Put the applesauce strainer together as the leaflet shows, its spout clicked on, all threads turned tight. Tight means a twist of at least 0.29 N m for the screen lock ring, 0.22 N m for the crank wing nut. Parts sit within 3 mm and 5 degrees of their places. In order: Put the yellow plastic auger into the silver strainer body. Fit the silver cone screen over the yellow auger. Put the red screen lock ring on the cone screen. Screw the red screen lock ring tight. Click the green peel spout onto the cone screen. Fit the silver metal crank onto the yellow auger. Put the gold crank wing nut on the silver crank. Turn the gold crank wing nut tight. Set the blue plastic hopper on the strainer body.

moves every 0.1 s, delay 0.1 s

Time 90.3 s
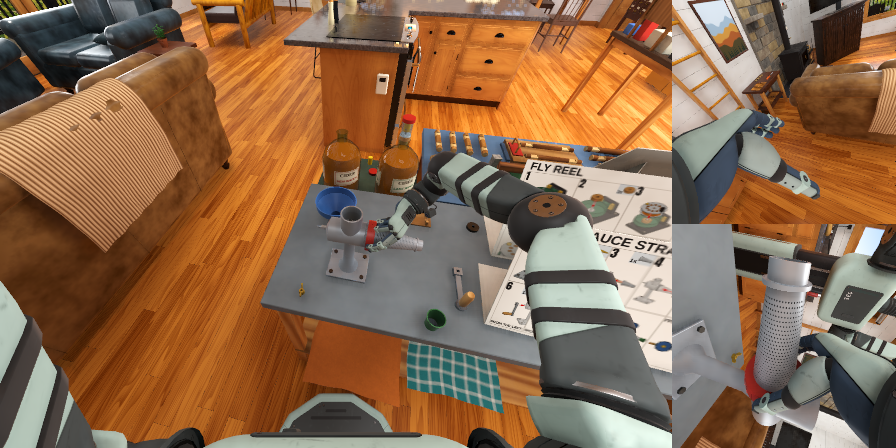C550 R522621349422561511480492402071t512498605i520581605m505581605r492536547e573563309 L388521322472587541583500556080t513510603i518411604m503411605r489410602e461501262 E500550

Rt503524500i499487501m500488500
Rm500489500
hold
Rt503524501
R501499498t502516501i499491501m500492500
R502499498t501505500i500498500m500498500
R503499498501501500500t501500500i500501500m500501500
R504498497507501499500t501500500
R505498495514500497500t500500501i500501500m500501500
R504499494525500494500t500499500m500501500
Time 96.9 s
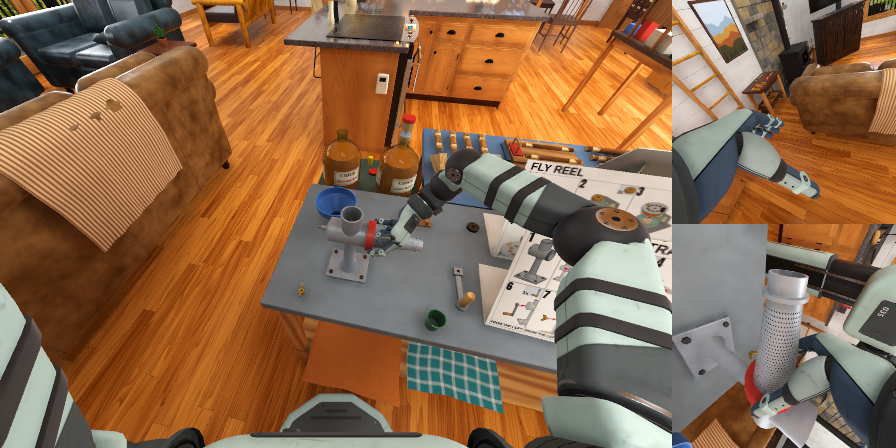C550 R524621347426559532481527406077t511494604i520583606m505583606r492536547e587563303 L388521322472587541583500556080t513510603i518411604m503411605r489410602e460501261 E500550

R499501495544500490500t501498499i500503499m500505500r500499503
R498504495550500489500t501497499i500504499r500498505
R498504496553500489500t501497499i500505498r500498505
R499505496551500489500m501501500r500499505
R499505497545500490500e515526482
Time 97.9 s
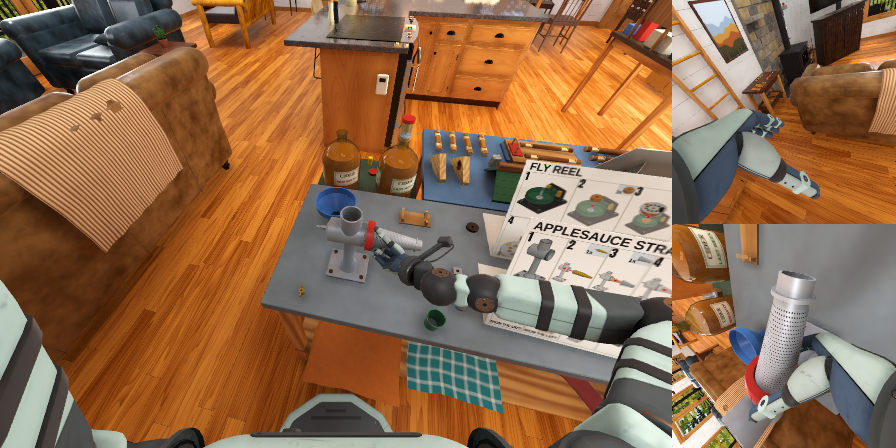C550 R523622347435481574505595529081t512490603i520589604m505589606r492534555e613583279 L388521322472587541583500556080t513510603i518411604m503411605r489410602e460501262 E500550

R499505501534500492500
R497504502539500491500e475547504
R497504501530501493500e479536502
R498502499514500497500
hold
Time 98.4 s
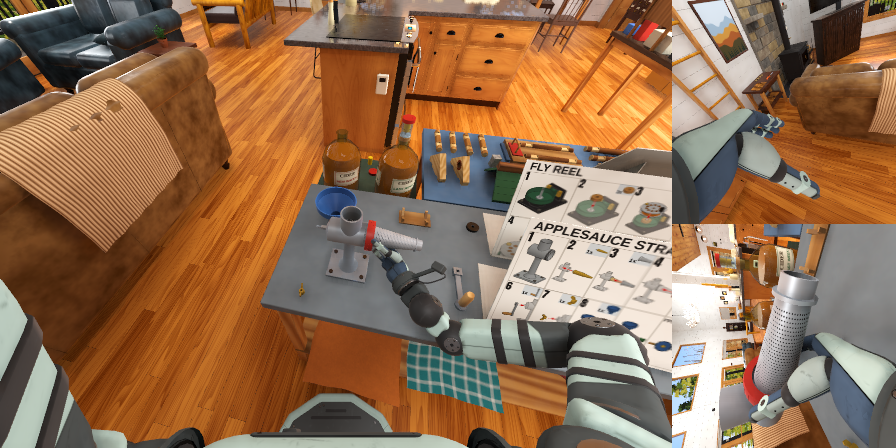C550 R523623348432453556516566574081t512490603i520589604m505589606r492534555e605603278 L388521322472587541583500556080t513510603i518411604m503411605r489410602e460501262 E500550

R498500498501500500500
hold
Ri500497501
R498499500t500503501i500494501m500496499
R496498501t500504501i500493501
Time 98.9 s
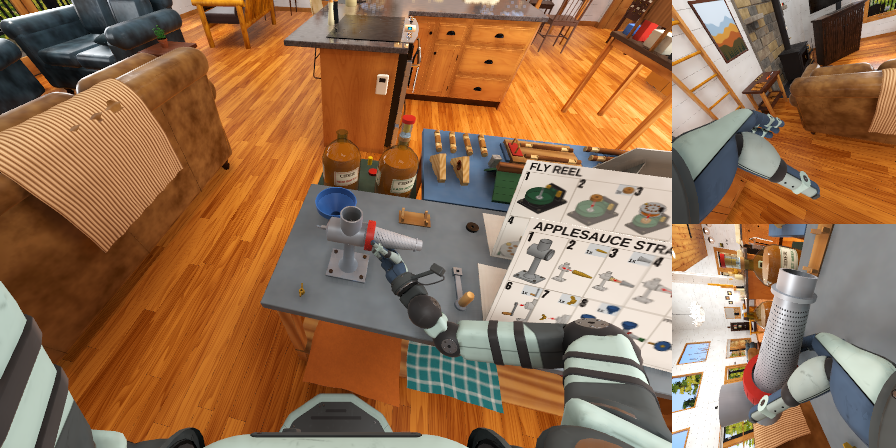C550 R523623348432452555516564575081t512490603i520587605m505589606r492534555e604604279 L388521322472587541583500556080t513510603i518411604m503411605r489410602e460501262 E500550

R496498501499500500500t500504501i500495500m500496500
R497499500498500500500t500505500i500497500m500494500
R498499498493500502500t500505500i500499500m500499500
R499498497486500503500t500516502i499492501m500493500r500500499
R499497498479499505500t501530502i499485502m500486500r500500497
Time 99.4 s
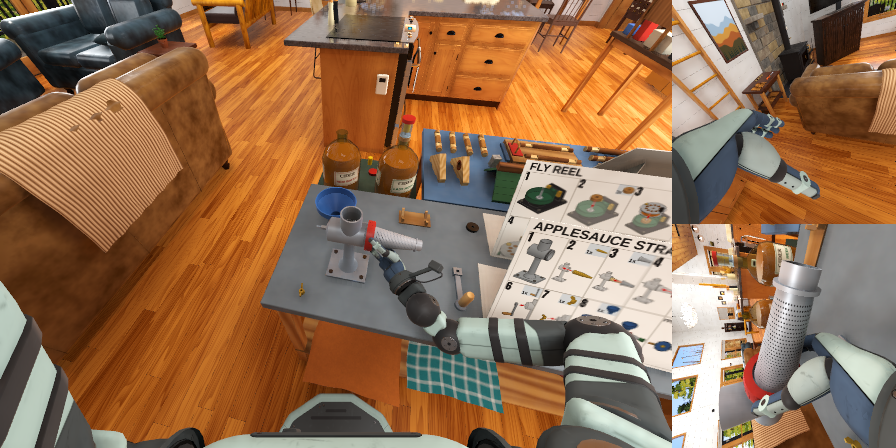C550 R522623348433456559515570569074t512496604i520582605m505583605r492534555e604603279 L388521322472587541583500556080t513510603i518411604m503411605r489410602e460501262 E500550

R499497499473499506500t502532501i499483502m500484500
R499496499470500506500t503529500i499484500m500485499r500500498
R498495499470500506500t503533499i498483500m500484499r500500498
R498496500471500506500t504537497i498481500m500482498r500500498
R499495501470500507500t503535498i498482500m500483498r500500498
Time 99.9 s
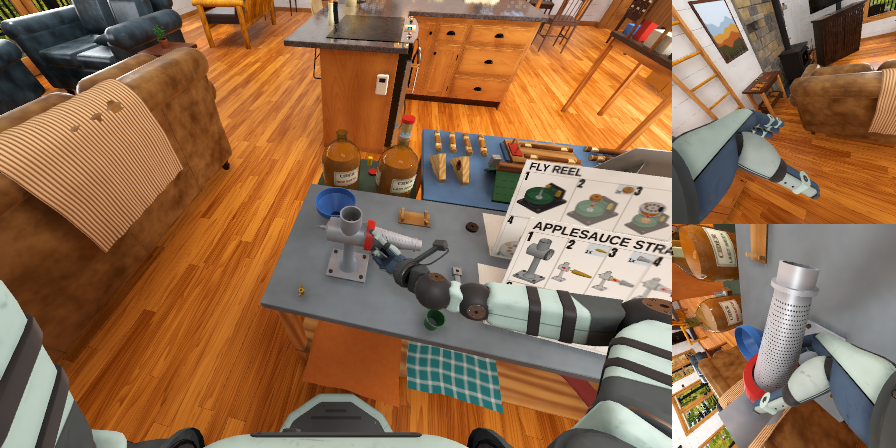C550 R521622348435482574505596527070t512498605i521580606m505581605r492534551e611586280 L388521322472587541583500556080t513510603i518411604m503411605r489410602e460501262 E500550

R499495501465500507500t503534498i498483500m500484498r500500498
R499495502461500508500t504532499m500485499r500500498
R500495502459501508500t504530499i498485500m500486499r500501498e487478518
R500495502458501508500t504529500i498486501m500487499
R500496503459500509500t505527500
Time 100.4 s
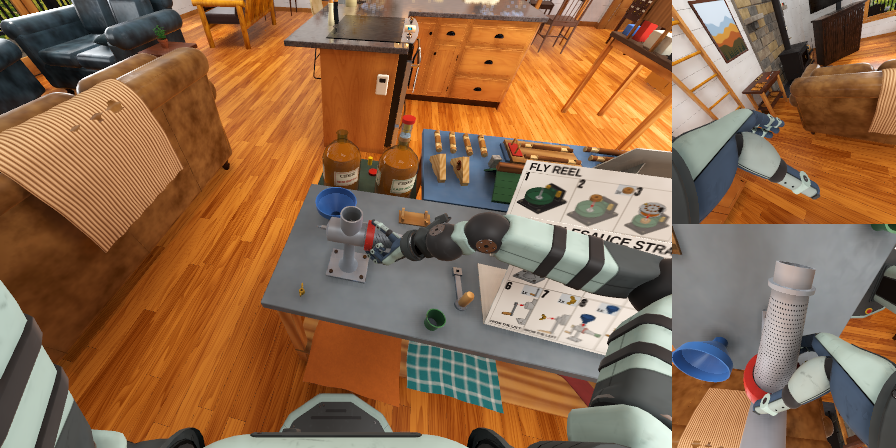C550 R522622348435524572491592462070t511497605i521580605m505581605r492534548e608570287 L388522322472587541583500556080t513510603i518411604m503411605r489410602e460501262 E500550

R500497503459500509500t505525501i498487501m500488500r500501499
R500498503460500509500
R500499503460500509500
R499500503461499508500r499501500
R499500502462499508500t505527500
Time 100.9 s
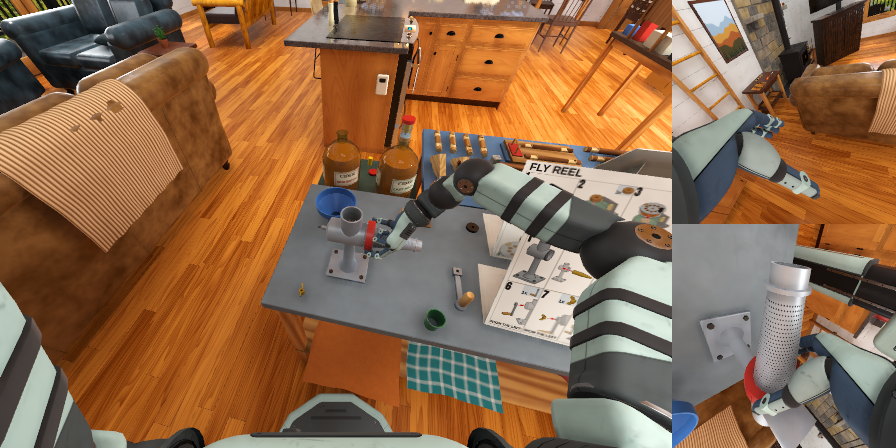C550 R522622348428557540481539410071t512497605i519579606m504581606r492536547e596565298 L388522322472587541583500556080t513510603i518411604m503411605r489410602e460501262 E500550

R498500502466500508500
R498500502472501507500
R499499501485501503500
R499500500495500501500t503526501
hold
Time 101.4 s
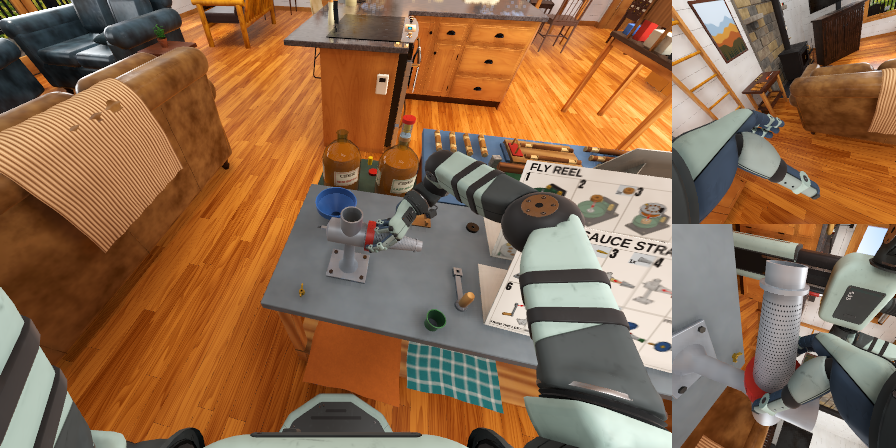C550 R523622349422562512479492403070t513497605i520580605m505581606r491536547e571563309 L388522322472587541583500556080t513510603i518411604m503411605r489410602e461501261 E500550

Rt502524501i499488501
R499500499t502517502i499491501m500492500
R500500499t501505501i500498500m500498500
R501499498502500500500t501500500i500501500m500501500
R502499497509500498500t500499500
R503500495516500496500
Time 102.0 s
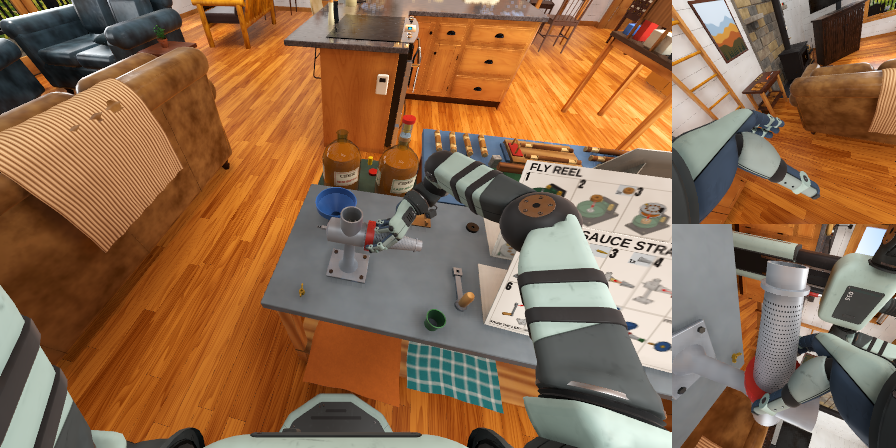C550 R523622349422561512479493402073t512496605i520581605m504582605r491536547e571563309 L388522322472587541583500556080t513510603i518411604m503411605r489410602e461501261 E500550

R503500493523500495500t500499500i500501500m500501500e547507481
R502499494529500494500t500497499i500503500m500503500e553508474
R501498495532500493500t500496499i500507499m500507500r500499503
R500500495537500492500m501506500r501498505
R498502496544500490500r501498506
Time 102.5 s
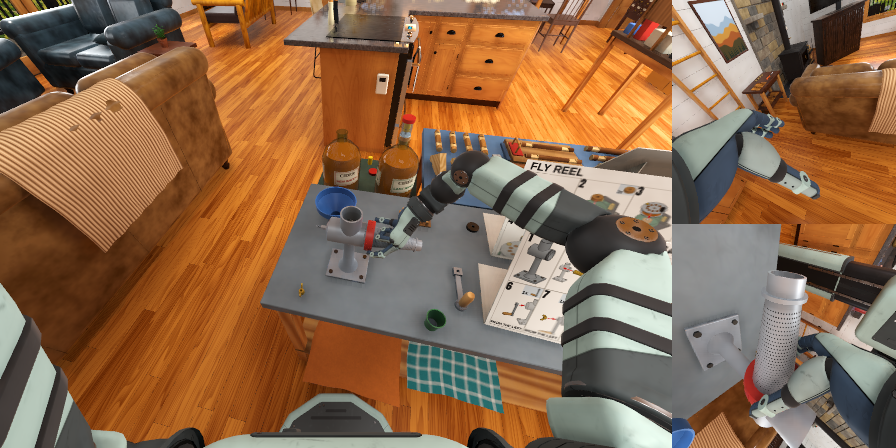C550 R524621348428557539481538409081t513492604i520586605m504586606r491536548e594565299 L388521322472587541583500556080t513510603i518411604m503411605r489410602e460501262 E500550

R498503496549500489500
R499504496552500489500r500500503
R499505496549500490500r500500502
R499505496543500491500e515528481
R499505498539500491500e511533483
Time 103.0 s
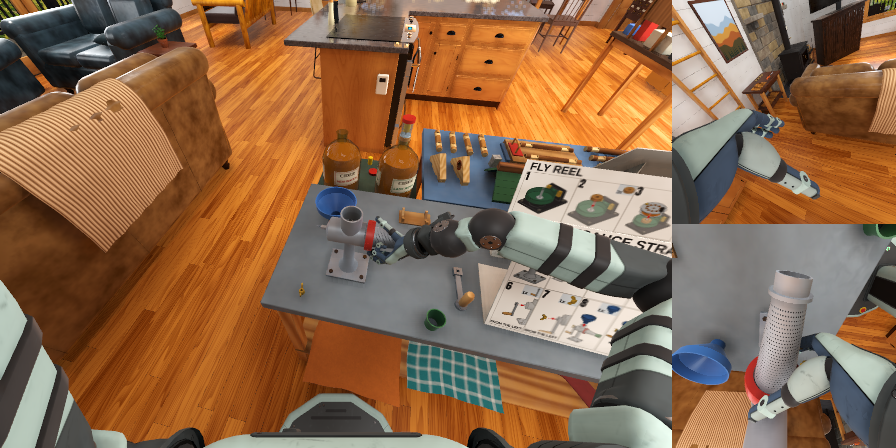C550 R523622347435517574494596473081t513490603i520589604m505590606r492534555e610571285 L388521322472587541583500556080t513510603i518411604m503411605r489410602e460501262 E500550

R500505499535500492500
R500505499532500493500
R501505499530501493500
R501505500530501493500
R499505501534500492500
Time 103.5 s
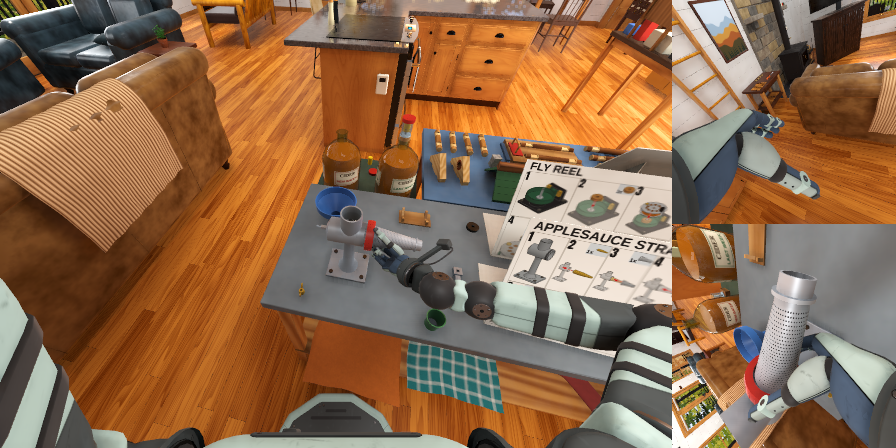C550 R523622347435477572506593535081t513490603i520589604m505590606r492534555e612588277 L388521322472587541583500556080t513510603i518411604m503411605r489410602e460501262 E500550

R497505502539500491500
R498503501529500494500
R498501499513500497500
hold
hold
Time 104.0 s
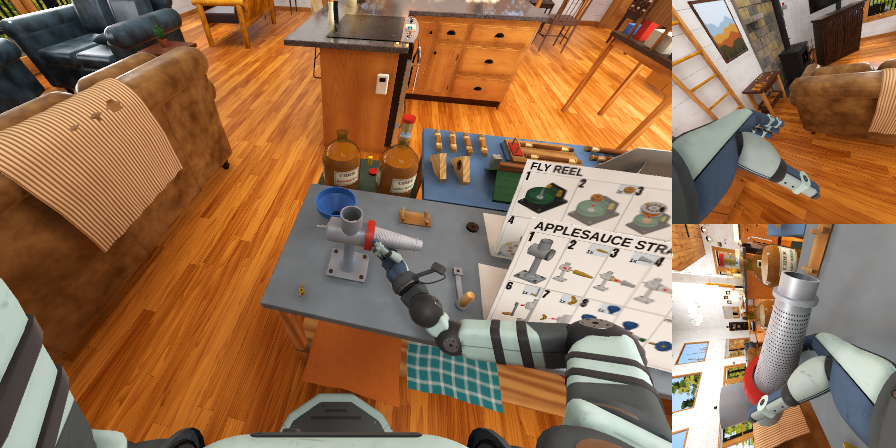C550 R523623348431453555516565575081t513490603i520589604m505590606r492534555e604603278 L388521322472587541583500556080t513510603i518411604m503411605r489410602e460501262 E500550

hold
hold
hold
R499500500
hold
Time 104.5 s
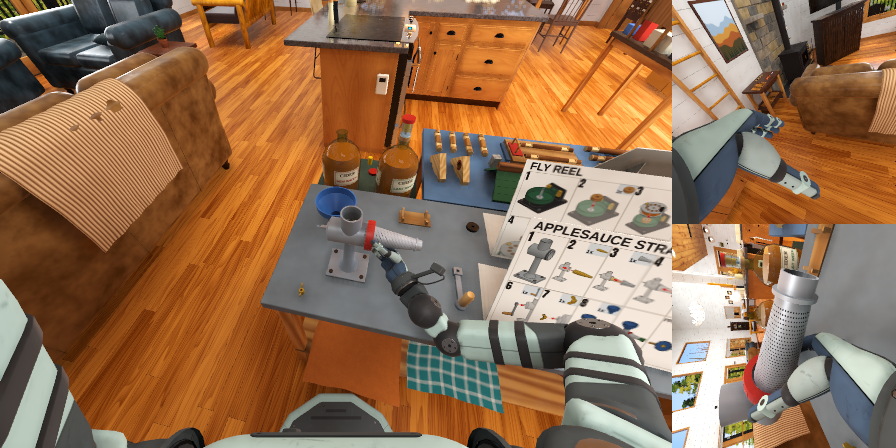C550 R523623348431453555516564575081t513490603i520589604m505590606r492534555e604604279 L388521322472587541583500556080t513510603i518411604m503411605r489410602e460501262 E500550

R499499499
hold
hold
R497499500t500502501i500495501m500497500e498503499
R496498501t500504501i500493501m500495500
R497498500499500500500t500505501i500494501
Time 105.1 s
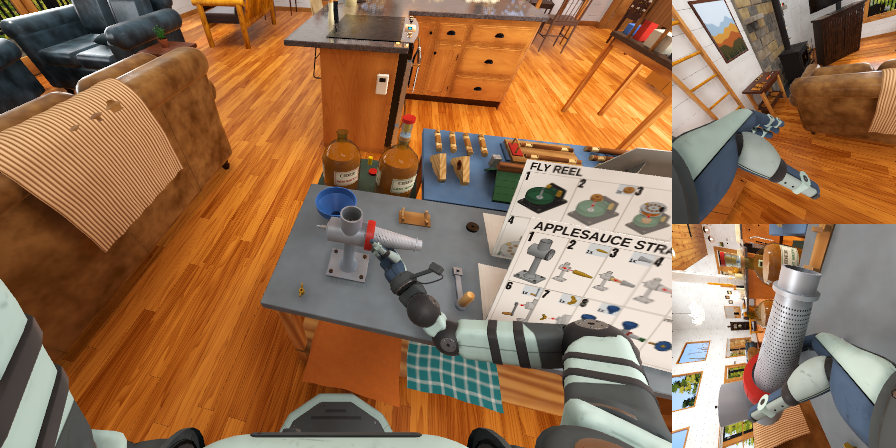C550 R522623348431452555516564575081t513491604i520585605m505588606r492534555e604605278 L388521322472587541583500556080t513510603i518411604m503411605r489410602e460501262 E500550

R498499499497500501500t500505501i500496500m500496500
R499499498491500502500i500501500m500496500
R499498498483500504500t500498500i500501500m500496500
R499497499476500505500t500505502i500496501m500498500
R498496499472500506500t501521503i499488501m500491500r500500498
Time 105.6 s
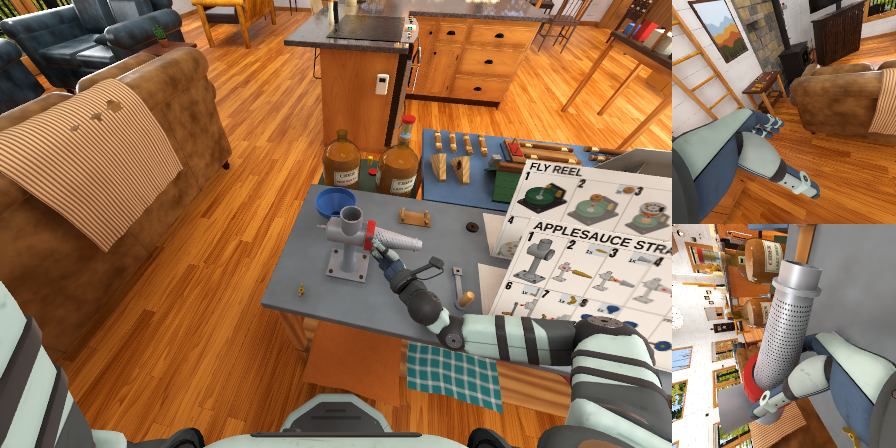C550 R521623348433461563512578562077t512493604i520583605m505582605r492534555e605601279 L388521322472587541583500556080t513510603i518411604m503411605r489410602e460501262 E500550

R499496498471500507500t501536501i499481501m500484499
R499496499471500506500t502538500i499481501m500482499r500500497
R499496500471500506500t502538499i498479500m500481498
R499496500468500507500r500500498
R499495501463499508500t503537499r500500498
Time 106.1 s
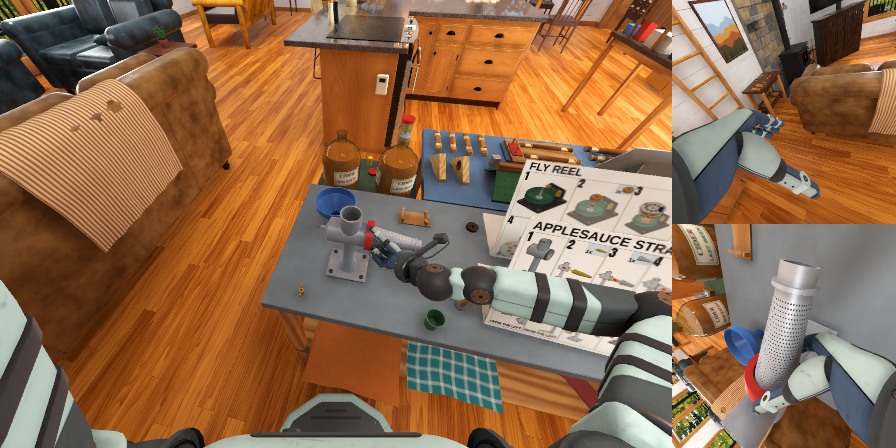C550 R521622348436490576501599514070t511498605i521580606m505581606r492534552e611583281 L388521322472587541583500556080t513510603i518411604m503411605r489410602e460501262 E500550

R499495501460500508500r500500498e489473518
R499495502459500508500e486480519
R499495502459500508500t505538499m500481498r500500498e483485520
R499496502459500508500
R499497503460499509500
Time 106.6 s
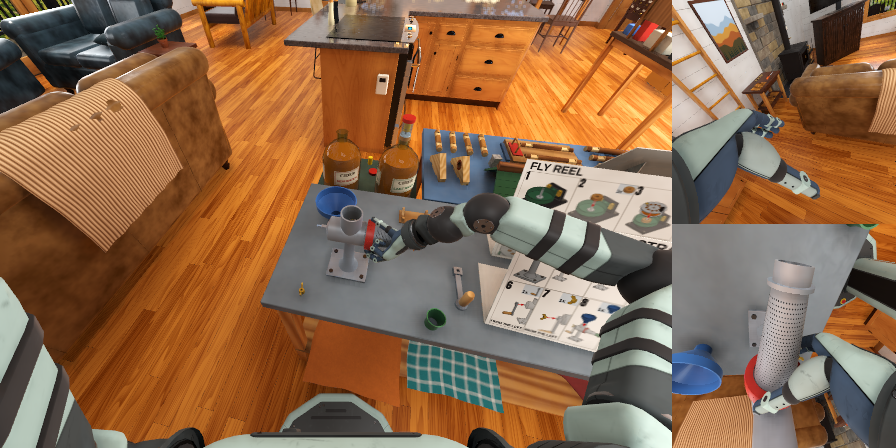C550 R522621348434535566488582444070t511497605i520580606m505581606r492534549e606569290 L388521322472587541583500556080t513510603i518411604m503411605r489410602e460501263 E500550

R500498503460499509500r500501499
R500499503460500509500
R499500502460500509500
R499500502463499509500r500501499e442490530
R498501503466500508500
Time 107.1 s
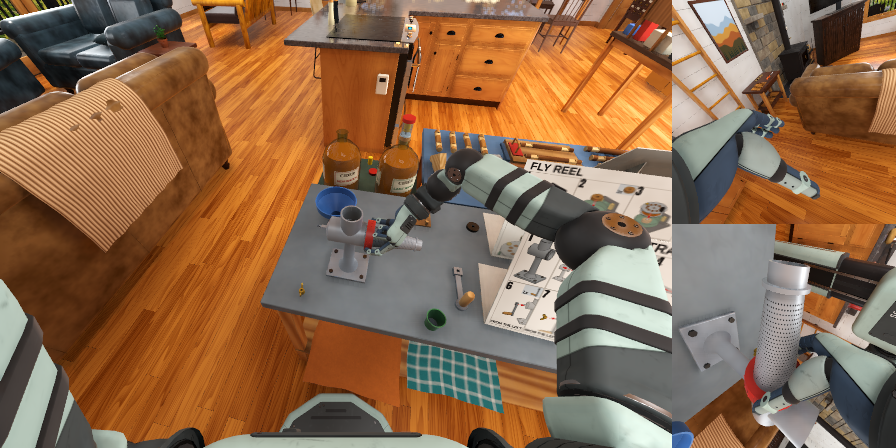C550 R522621349426560529480521404070t511497605i520579606m504580606r492535548e589565302 L388521322472587541583500556080t513510603i518411604m503411605r489410602e460501262 E500550

R498500502476500505500
R498499501t505537499
R499500500498499501500
hold
Rt503535499m500482498
